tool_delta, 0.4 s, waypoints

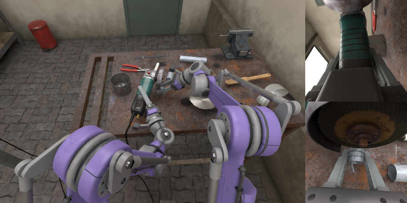R 41 645 560, -67 71 20, 28 0 96, 35. L -57 565 465, -42 -5 91, -9 100 2, 60. Camera 665, 0 80 60, 100 0 0

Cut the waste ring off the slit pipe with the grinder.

R496500504500499500490 L496507496501500498491
